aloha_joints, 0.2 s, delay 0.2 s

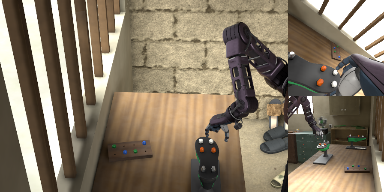R joints 142 15 -139 122 100 -73 142, 433 -120 226, 0 0 -100, 53 -85 0, 42, tips 12 2 104, 13 77 105, 6 37 62, -8 34 54, -18 33 48. Torso joints 631. Base. Camera 1427 904 1451, -44 -68 -59, -83 56 -3
[2.486, 0.254, -2.429, 2.129, 1.741, -1.272, 2.474, 0.52, 0.012, 0.002, 0.104, 0.013, 0.077, 0.105, 0.006, 0.037, 0.062, -0.008, 0.034, 0.054, -0.018, 0.033, 0.048, 0.631, 0.000, 0.000, 0.000]

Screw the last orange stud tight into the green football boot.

[2.637, 0.390, -2.367, 2.277, 1.688, -1.247, 2.250, 0.51, 0.012, 0.003, 0.104, 0.013, 0.076, 0.105, 0.006, 0.037, 0.061, -0.008, 0.034, 0.055, -0.018, 0.033, 0.050, 0.632, 0.000, 0.000, 0.000]
